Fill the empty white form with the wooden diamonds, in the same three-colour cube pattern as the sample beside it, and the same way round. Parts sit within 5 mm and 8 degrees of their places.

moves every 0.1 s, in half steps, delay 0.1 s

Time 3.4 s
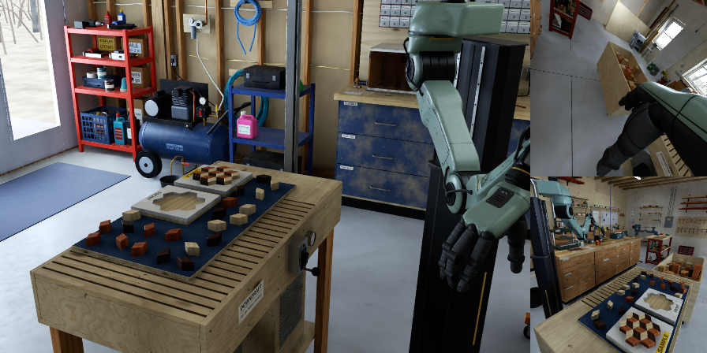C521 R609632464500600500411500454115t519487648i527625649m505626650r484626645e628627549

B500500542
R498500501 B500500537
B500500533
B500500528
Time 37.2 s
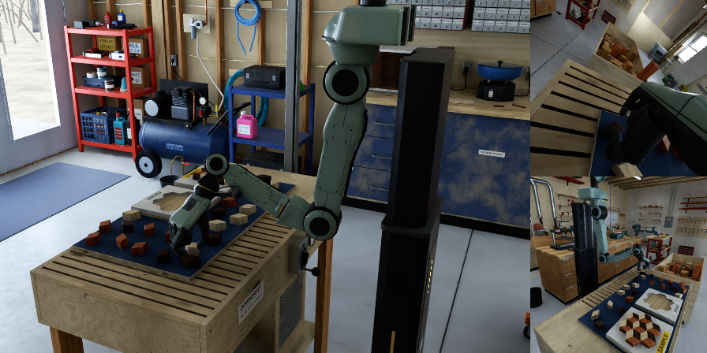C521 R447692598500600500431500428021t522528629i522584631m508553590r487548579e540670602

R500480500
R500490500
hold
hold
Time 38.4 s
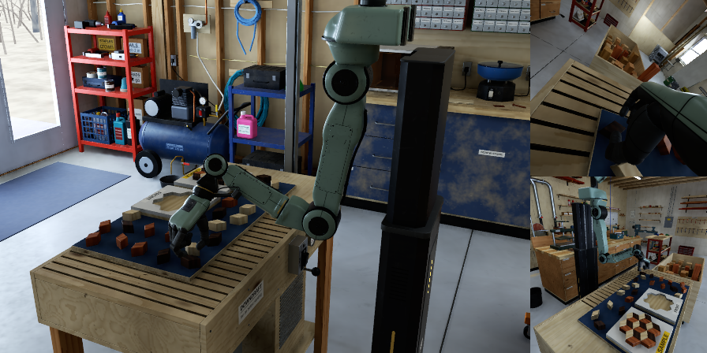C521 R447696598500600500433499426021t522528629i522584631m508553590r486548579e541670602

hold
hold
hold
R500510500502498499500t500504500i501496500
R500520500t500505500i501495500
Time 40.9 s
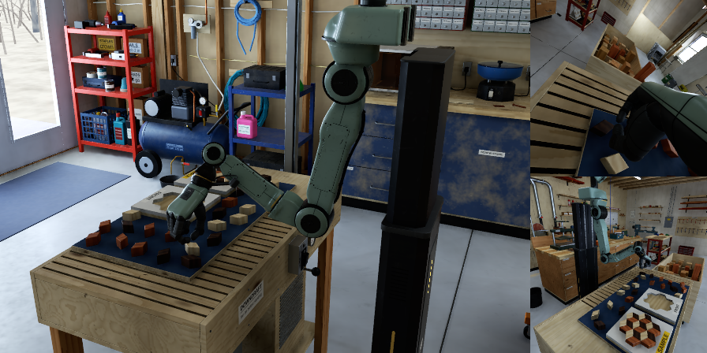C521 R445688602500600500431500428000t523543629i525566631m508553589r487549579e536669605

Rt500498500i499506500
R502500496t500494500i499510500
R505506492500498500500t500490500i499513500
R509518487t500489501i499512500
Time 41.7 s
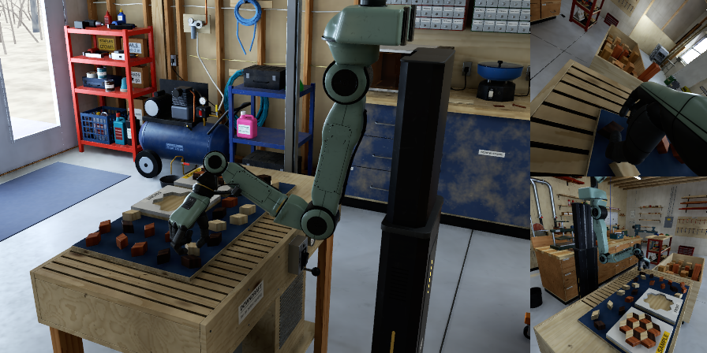C521 R447695599500600500433500426021t522528630i522584631m508553590r487549579e540670603

R500512500
hold
hold
hold
R500510500501496502500
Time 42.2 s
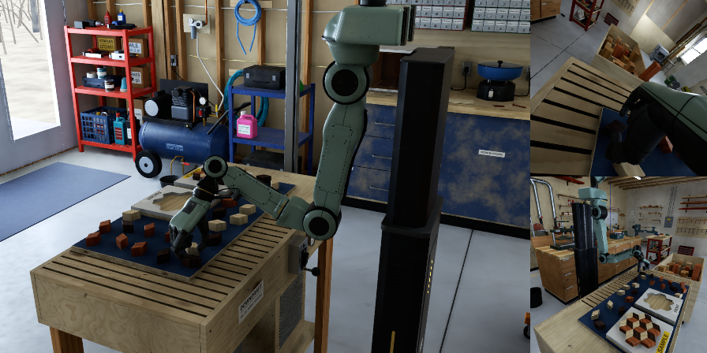C521 R447697599500600500433500426021t522528629i522584631m508553590r487549579e541670602

R502520499
R502516499500498500500
R500508500
hold
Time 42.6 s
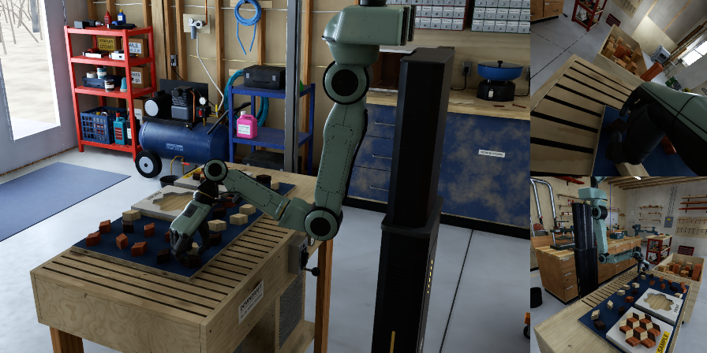C521 R447700598500600500434500425021t522528629i522584631m508553590r487549579e542670602

hold
hold
Rt500503500i501496500
Rt500505500i501495500
Ri501495500
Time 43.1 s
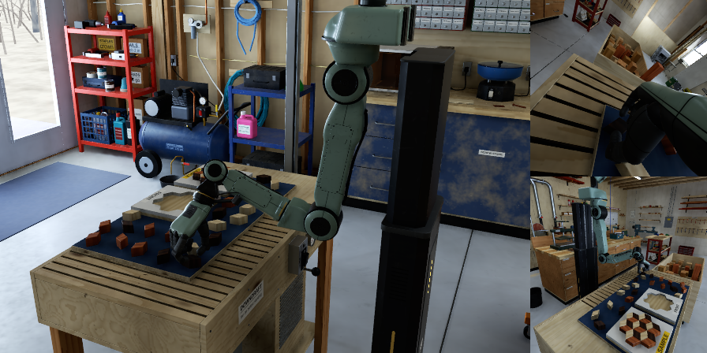C521 R447700599500600500434500425017t522531629i523581631m508553590r487549579e542670602

Ri500495500
Ri500495500
Rt500502500i501495500
Rt500499499i500499499
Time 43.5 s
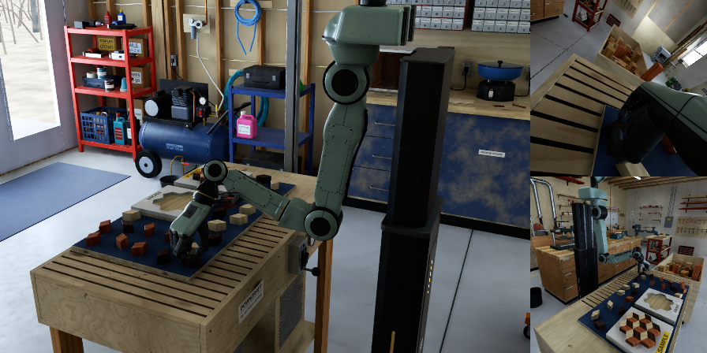C521 R447700599500600500434500425013t522533629i523577631m508553590r487549579e542670602

Rt500502498i500497498m500500498r500500498
Rt501505498i501495497m500499496r500500496
hold
Rt500507498i501492497m500500496r500500496
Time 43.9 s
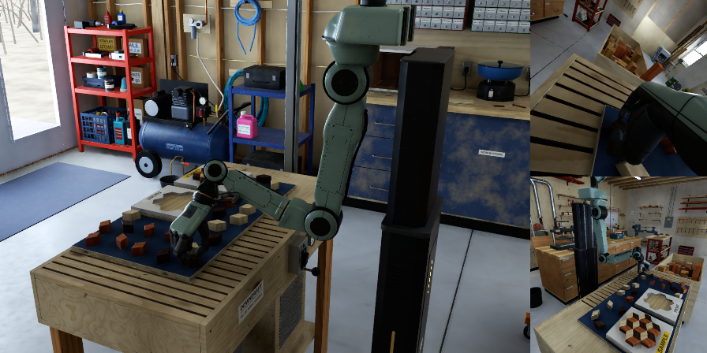C521 R447700599500600500434500425012t523533629i524577631m508552586r487549576e542670602

Rm500500496r500500497
Rm500500496r500500497
Rm500500496r500501497
hold
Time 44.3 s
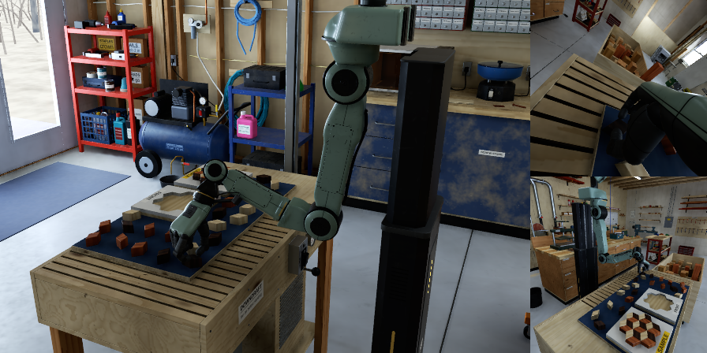C521 R447700599500600500434500425012t523533629i523577631m508552581r487549572e542670602

Rm500500496r500501497
hold
R500490500m500501497r500501497
R500470500
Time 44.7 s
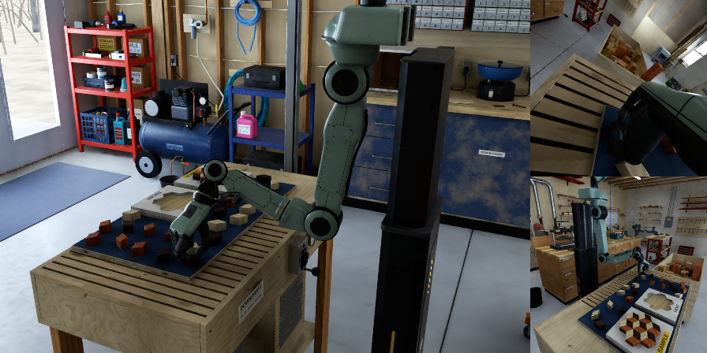C521 R447699599500600500434500425012t523533629i523577631m508552577r486550569e542670602

R497452507
R493442519500504500500
R481450548499510498500
R464472585499518498500
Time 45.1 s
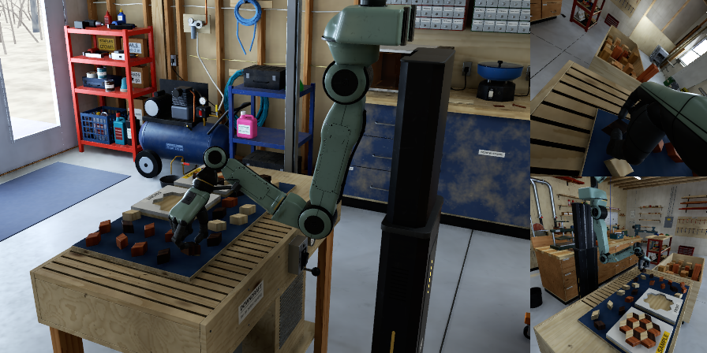C521 R446689602499600501433500426013t523533629i523577631m508553576r486551568e538669604

R452488611499524498500
R447496622500526500500
R448500626500528500500
R448500626500528500500
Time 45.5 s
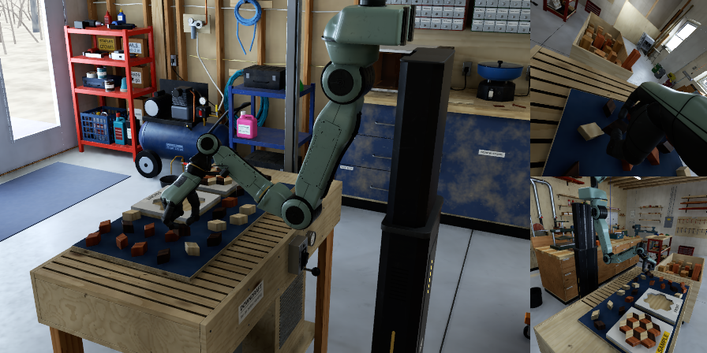C521 R434687630501600499419500442013t523533629i523577631m508553576r486551568e524665615

R446500627502528499500
R446500627502528499500
R446500627503528501500
R446500627503528501500
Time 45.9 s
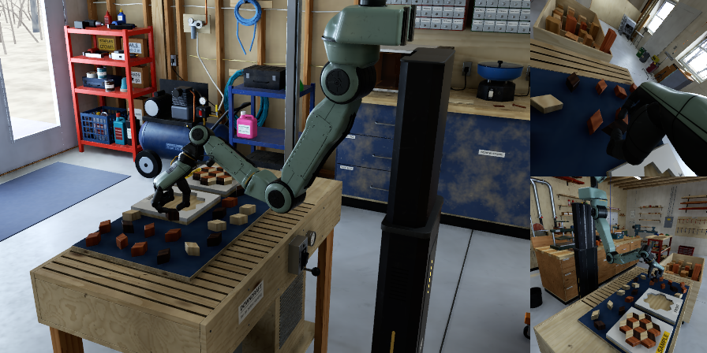C521 R422687658502600498408501460013t523533629i523577631m508553576r486551568e512657628

R448500626503528501500
R448500626503528501500
R451500619503528501500
R453502608503526501500
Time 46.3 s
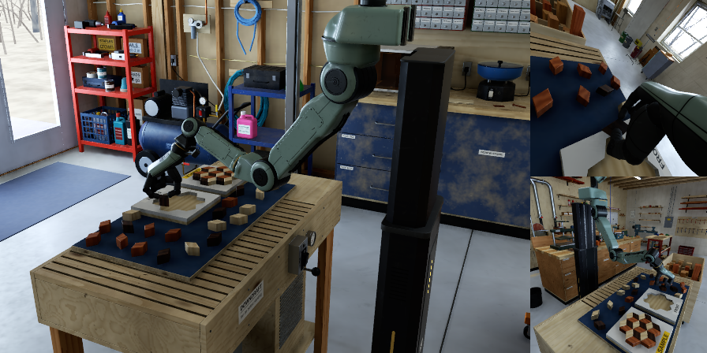C521 R410687686502600497402502481013t523533629i523577631m508553576r486551568e502645643

R463504583504520502500
R477504553504512502500
R488504529503506501500
hold
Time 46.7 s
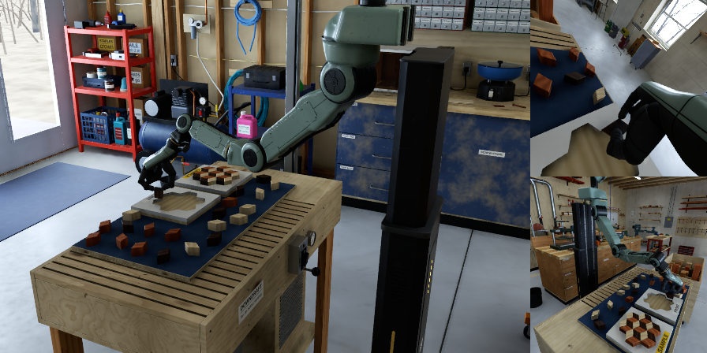C521 R404687699502600497400502491013t523533630i523577631m508553576r486551568e496636651

R498502501
R499502498501500502500
hold
hold
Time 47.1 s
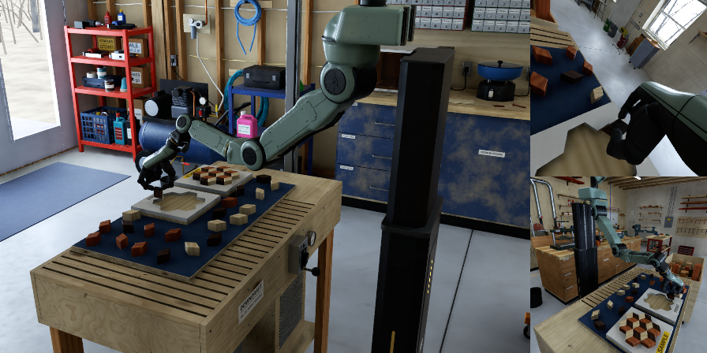C521 R404688699501600498400501491013t523533630i523577631m508553576r486551568e496636651

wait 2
R499506498503502498500
R499510498505502497500
R497514499
R497516499
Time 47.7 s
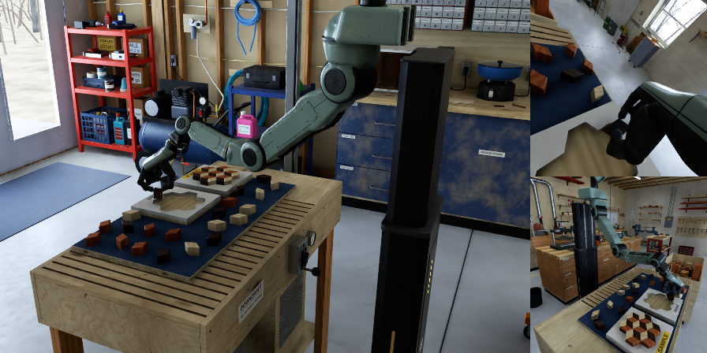C521 R404689699503600500400503492013t523533630i523577631m508553576r486551568e496636650

R497514499
R498512501
R498510501
R500510500
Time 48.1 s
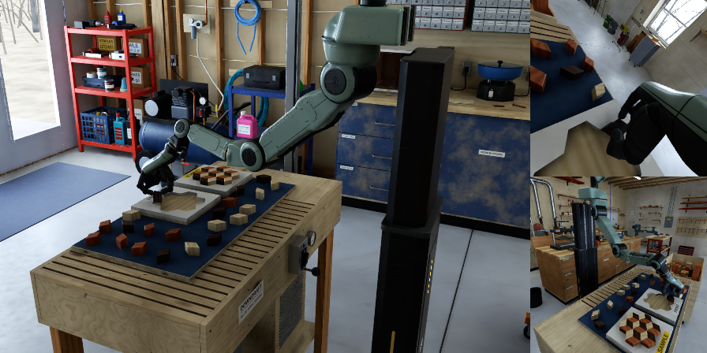C521 R403692699503600500400503492013t523533630i523577631m508553576r486551568e496636650

R500510500
R500510500
R497512499
R494512499
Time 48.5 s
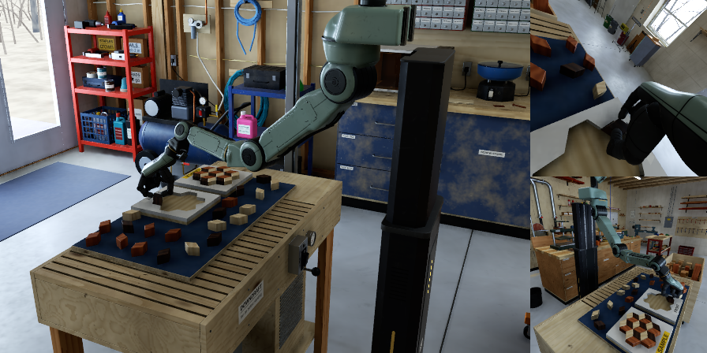C521 R403695699503600500400503492013t523533630i523577631m508553576r486551568e496636650

hold
hold
R500500500
hold
hold
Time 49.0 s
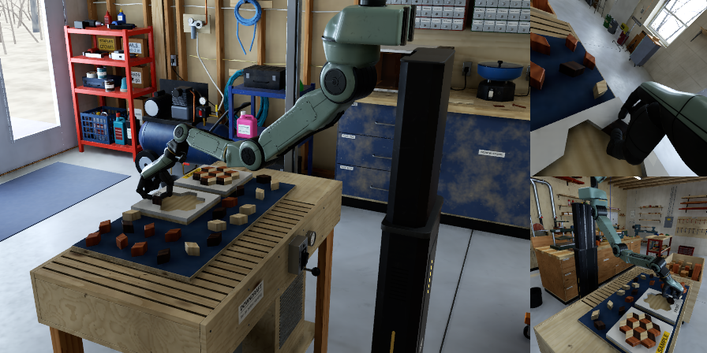C521 R402696699503600500400503492013t523533630i523577631m508553576r486551568e495635650

hold
R500502500t500504498i501496499r500501500
R500504500t501500500i500499500r500500499
Rt500499500i500501500r500499500
R500496500r500499500
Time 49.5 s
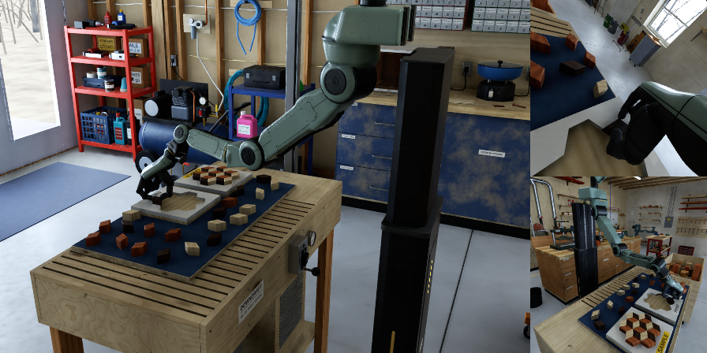C521 R402697699503600500400503492013t523533630i523577631m508553576r486551567e495635650

R499480498t500498500i500502500
R497468492t499496500i499505500m500499505r500499505
R485470469t499495500i499507500m500499508r500499506
R469478444500502500500t499497499i499505499m500499509r500500508
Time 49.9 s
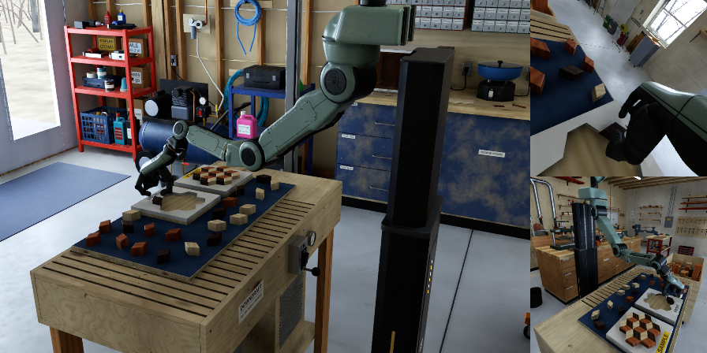C521 R401691696502600500400503492019t522529629i523582631m508552581r487549572e495636648

R453488419500504500500m500500507r500499507
R442496402501504502500m500500505
R438502395501504502500r500499503
R439500394
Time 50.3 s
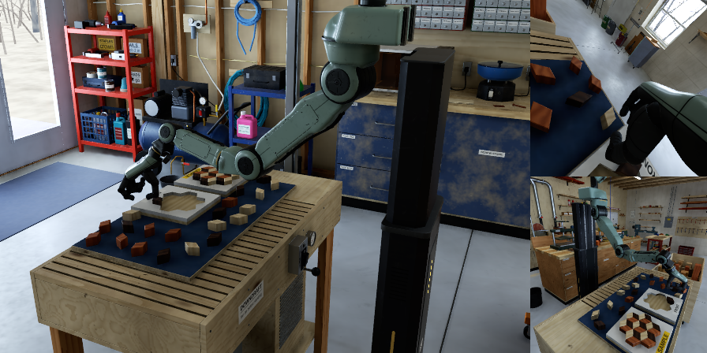C521 R389690676502600501400502495021t522528628i522584630m508552589r487548579e491640637

R440498396499504503500m500501501r500500501
R440500396
R439502394498504501500
R439502397499506503500
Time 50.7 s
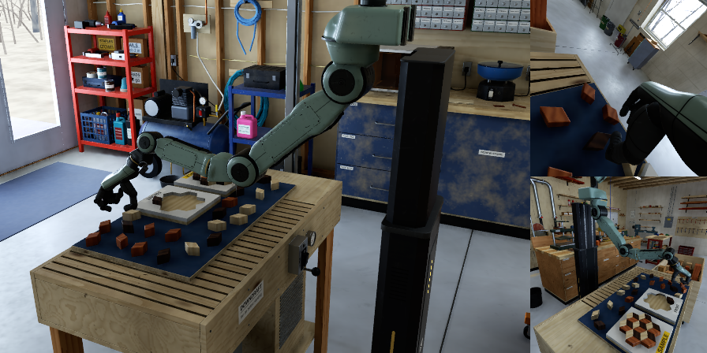C521 R377690655501600500400501497022t522528628i522584630m508553589r487548579e487640629

R445508407
R454516420499502503500
R469526444
R481528467
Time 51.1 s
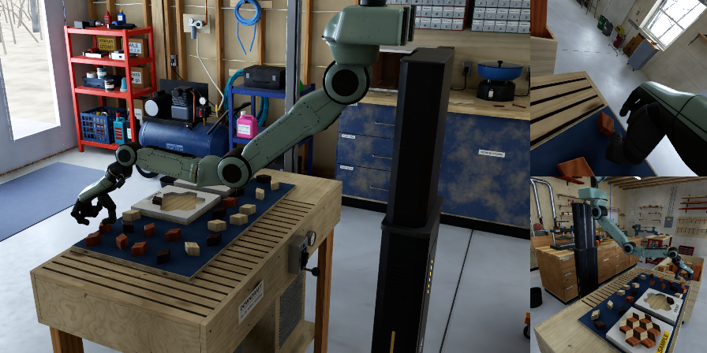C521 R365694634500600500400500500022t522528628i522584630m508553590r487548579e479636618

R491522487500502500500
R498512497
hold
hold
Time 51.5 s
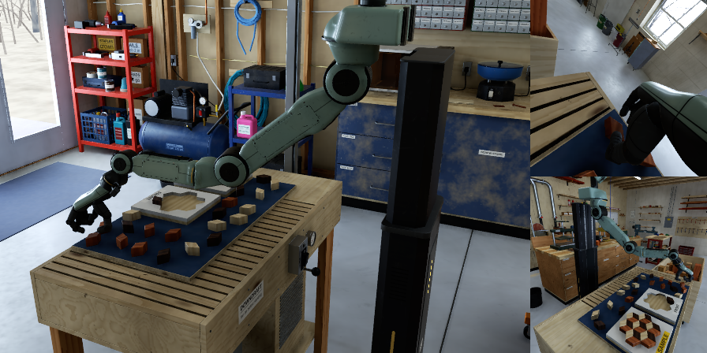C521 R364697632501600500400501501022t522528628i522584630m508553590r487548579e478635617

hold
R502514499t500503500i500498500
R502524499t500502500m500500499
R502518499t500501500i500499500m499500500
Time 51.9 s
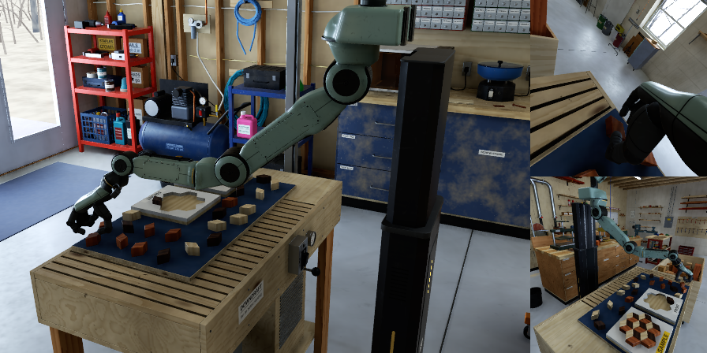C521 R365699632500600500400500501020t522529629i523583630m508553590r487548579e478635617

Ri500499500
Rt501502499i501497499m500500499r500500499
Rt501500500i500499500m501500500r500500501
Rt500502500i500498500m500500499r500500499
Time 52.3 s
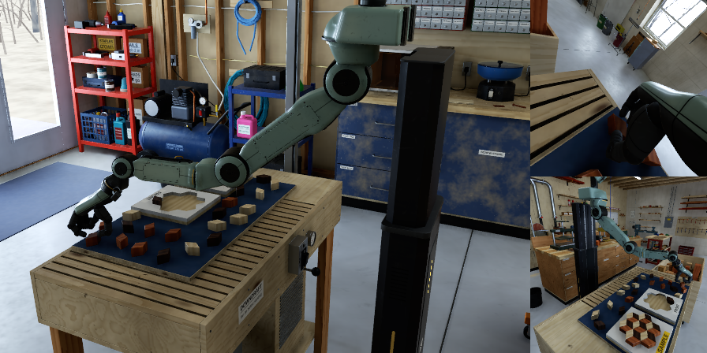C521 R365700632500600500400500501017t523530628i523581630m508553589r487548580e478636617

Ri500498501m500500501r500500501
Rt500504500i501496500
Rt500504500i501495500
Rt500504500i500495500
Rt500499500i500499500
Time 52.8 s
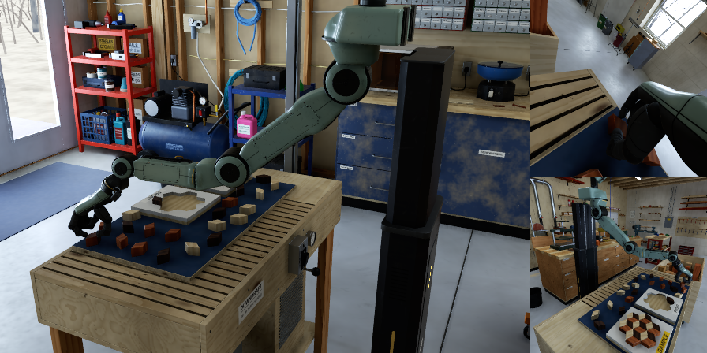C521 R365700632500600500400500501013t522533629i524578631m508553590r487548580e478636617

Rt500501499i500497498m500500499r500500499
Rt501504498i501495497m500500496r500500496
Rt501506497i501494497
Rt500506498m500500496r500500496
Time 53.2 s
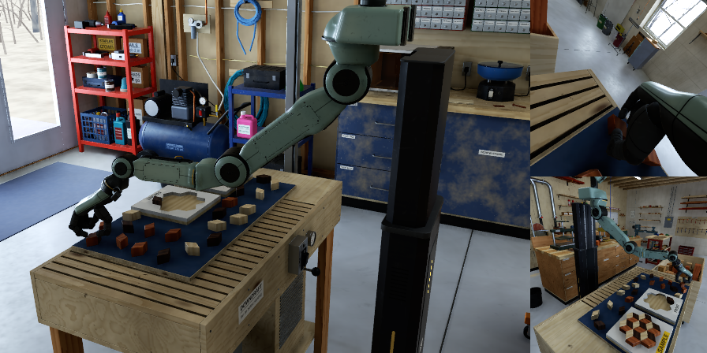C521 R365700632500600500400500501013t522533629i523577631m508553588r487548579e478636617

Rt500507497i501492497m500500496r500500497
Rm500500496r500500497
Rm500500496r500500497
R500498500t500506498m500500496r500501497
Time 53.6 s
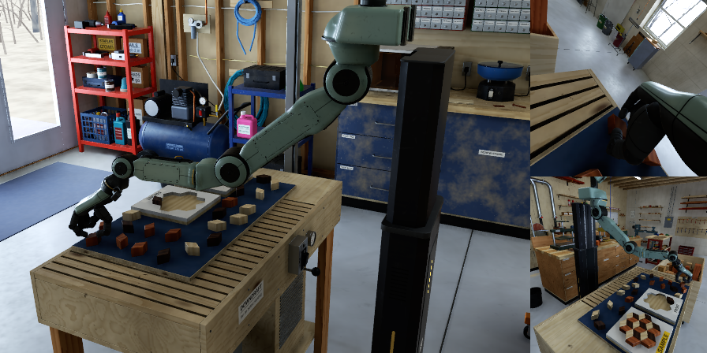C521 R365700632500600500400500501012t523534629i523578631m508553582r487548573e478636617

R500480500
R501460502m500500497r500501497
R506446510500504500500
R516444525500510500500m500501497r500501497
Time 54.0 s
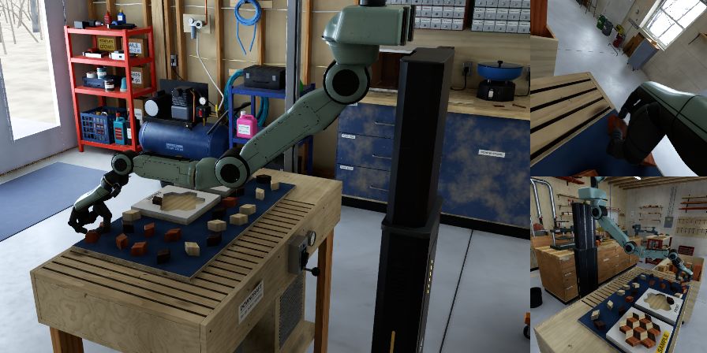C521 R365694632500600500400500502013t523533629i523577631m508553578r487549570e479637617

R531458556498520501500
R548480586498530501500
R558496603499538498500r500502499
R562500608499540498500
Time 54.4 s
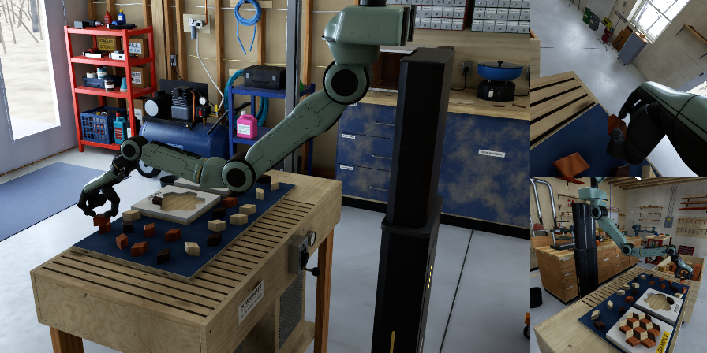C521 R373687647499600500402499520013t523533629i523577631m508554576r487550568e486643621

R562500608499540498500
R562500608499540498500
R560500609500540500500
R561502610500540500500
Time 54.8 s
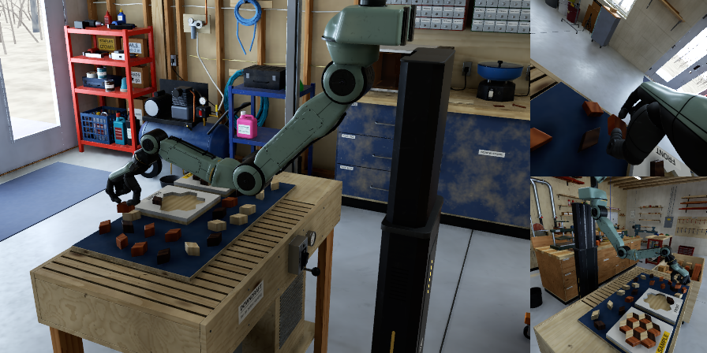C521 R385686668499600498411500545013t523533629i523577631m508554576r487552567e492646626

R563500609501540497500
R561500606501538497500
R554502596500534500500
R546502582500530500500
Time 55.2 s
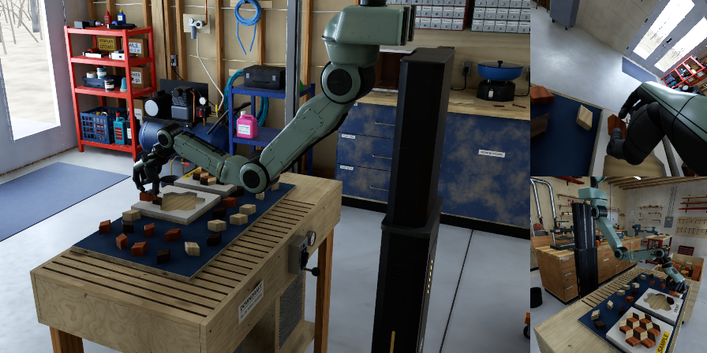C521 R400687695499600498431501572013t523533629i523577631m508554576r487552567e497646634

R532502558502522499500
R520504535502514499500
R510504515
hold
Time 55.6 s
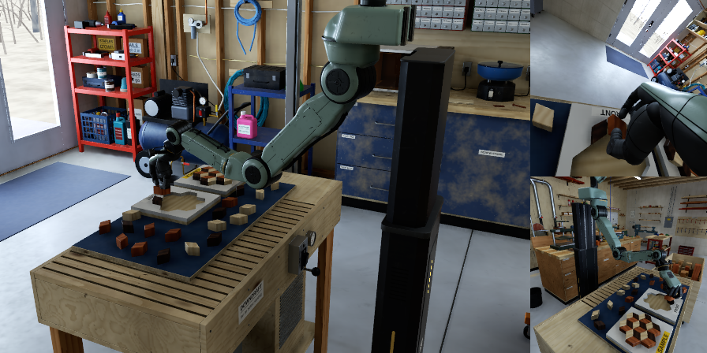C521 R406688706498600498442501582013t523533629i523577631m508554576r487552567e498645637

Rt499507497
hold
hold
hold
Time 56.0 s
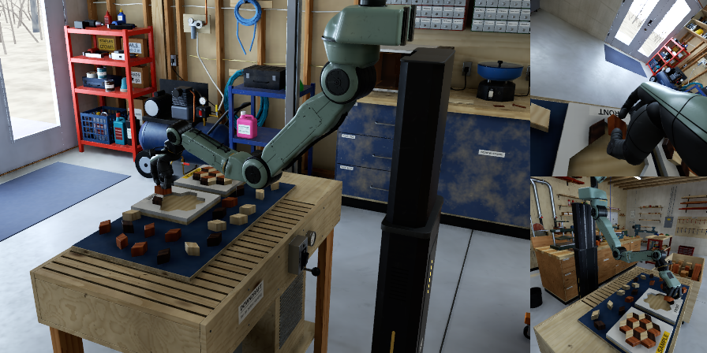C521 R406688707499600498443501582013t522533629i523577631m508554576r487552567e498645637

R500500500
hold
hold
R500506500501502497500
R497512499
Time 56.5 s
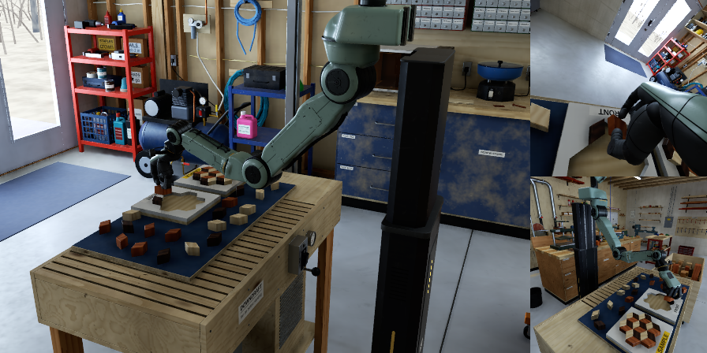C521 R406688707499600498443501582013t522533629i523577631m508554576r487552567e498645637

R496514498
R497516499
R497516499
R497512499
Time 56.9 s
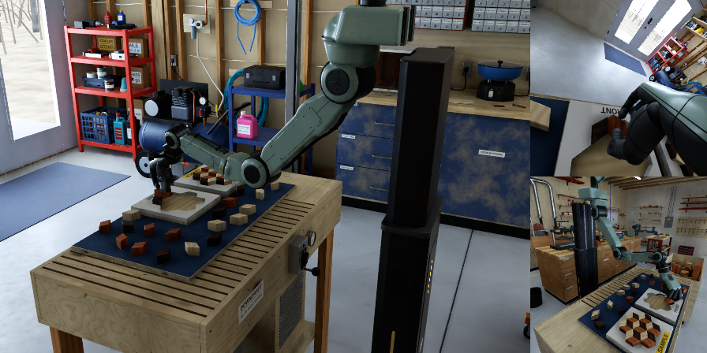C521 R405692707500600498443501582013t522533629i523577631m508554576r487552567e497645637

R497510499
R499510498
R500510500
R500510500
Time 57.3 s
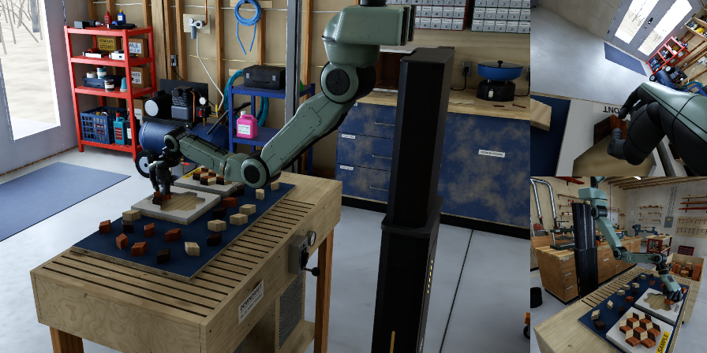C521 R405694706500600498443501582013t522533629i523577631m508554576r487552567e497645637

R498506501
R497504499
R497502499
hold
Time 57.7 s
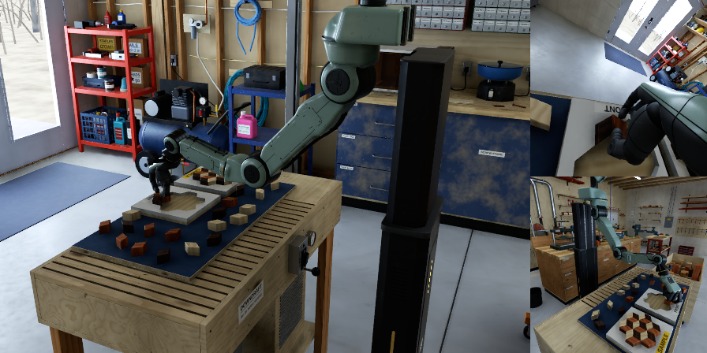C521 R405695706500600498443501582013t522533629i523577631m508554576r487552567e497645637

hold
hold
R500502500t500503499i501496499
R500504500t501500500i500499500
Rt500499500i500501500
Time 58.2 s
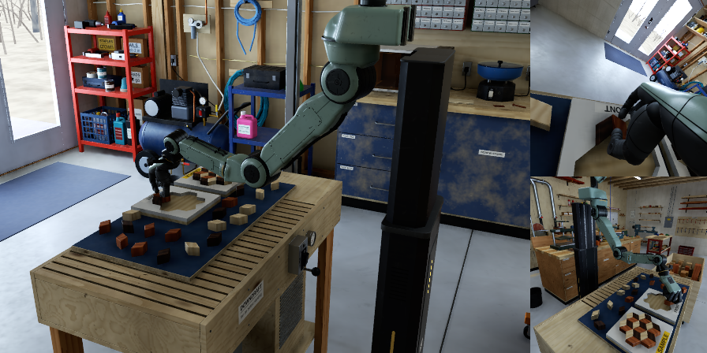C521 R405696707500600498443501582013t522533629i523577631m508554576r487552567e497645637

R500498500
R502484499t500498500i500502500
R510470496500502500500t500496500i499505500m500499506r500498505
R538472485500508500500t500495500i499506500m500498509r500498506
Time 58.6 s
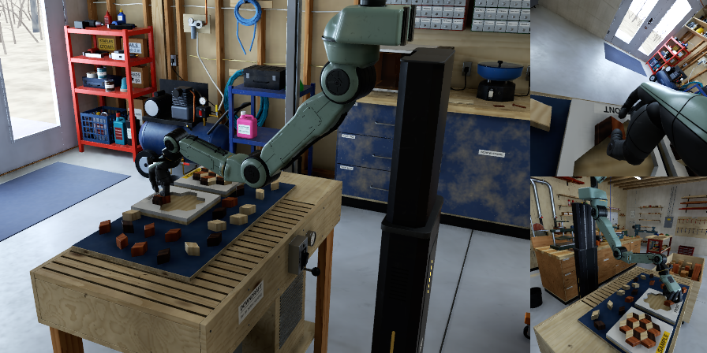C521 R405692706500600499444501583016t522531629i523580631m508553577r487551568e497645637

R569482470502514499500i499505499m500499510r500499506
R591490461502518499500m500500507r500499507
R601496454499520498500m500500505r500499506
R611502451499522498500t500501499m500500503r500499505
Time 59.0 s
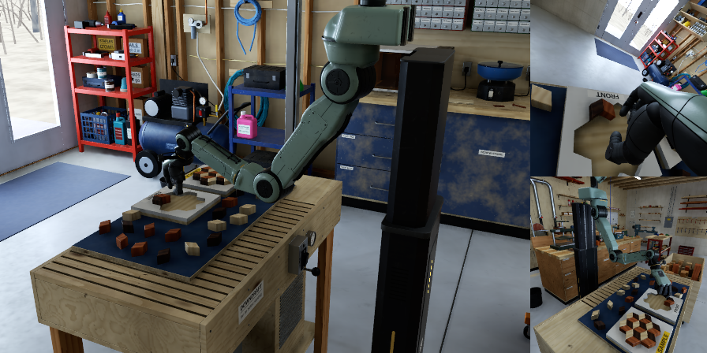C521 R424689698499600499455500589022t522527629i522585630m508552588r487549577e511657628

R619504448501524497500
R621506449501524497500
R612514452501522497500
R591524461498518497500
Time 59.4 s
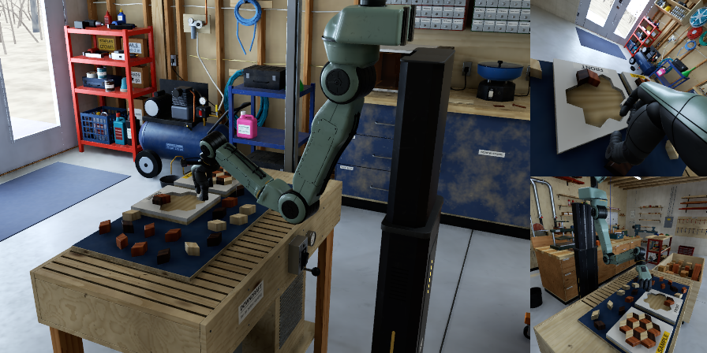C521 R450691688499600501471499596021t522528628i522585630m508552589r487549579e530666615

R561530473498512497500
R534530486499508498500
R513522494
hold
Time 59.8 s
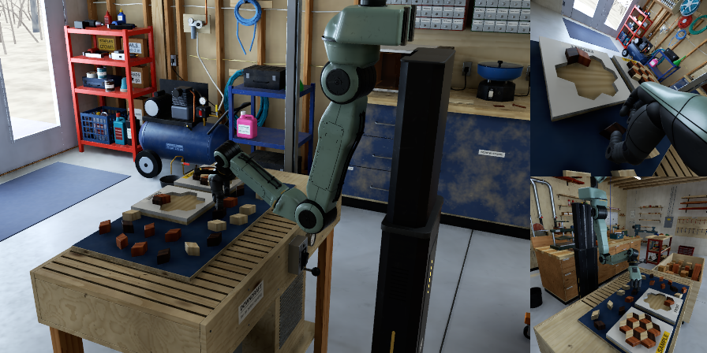C521 R459696684499600500478500597021t522528628i522585630m508552589r487549579e537669610

hold
R500502500
hold
hold
R502512499t500502500i500497500
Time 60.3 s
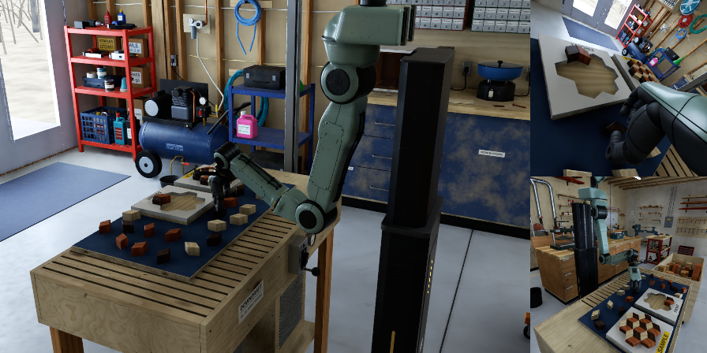C521 R459697684500600500478500597021t522528628i522585630m508552589r487549579e537669610

R502524499i500498500
R501518502t500501500i500499500
Ri500499500
R500500500t501502499i501497499m500500498r500500499
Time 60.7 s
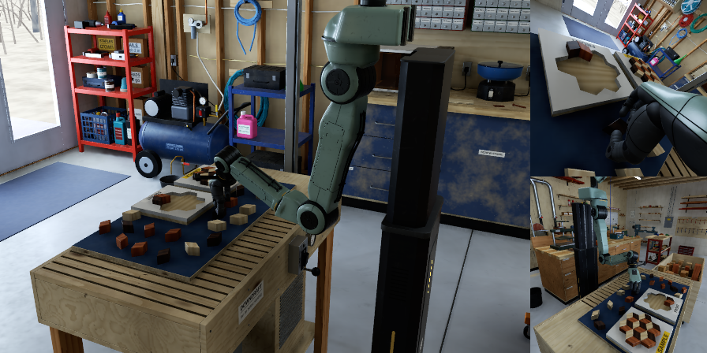C521 R459700684500600500478500597019t522530628i523583630m508552589r487549579e538669609

Rt500499500i500500501m500500501r500499500
Rt500502500i500498500m500500499r500500499
Rt500502501i500498501m500500501r500500501
Rt500504501i501495500
Rt500504500i501495500
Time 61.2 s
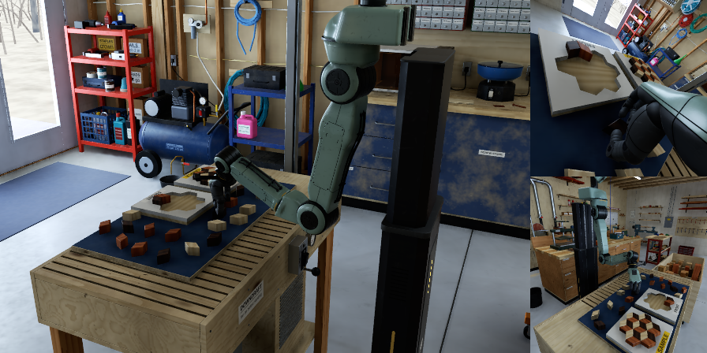C521 R459700684500600500478500597015t522532629i523580631m508552589r487549579e538669609

Ri501495500
Rt500499499i500499499
Rt500502498i500497498m500500499r500500498
Rt501505498i501495497m500500496r500500496
